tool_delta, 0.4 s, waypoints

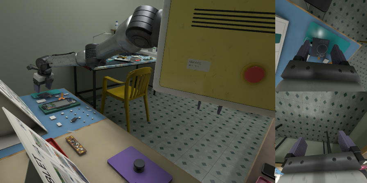R 434 402 843, 0 100 0, 92 0 -40, 94. L -543 405 962, -28 95 14, 44 0 90, 64. Base. Camera 1310, 3 37 93, 100 -9 0

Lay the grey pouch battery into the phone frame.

R500500500 L491500525500500500500 B500500500
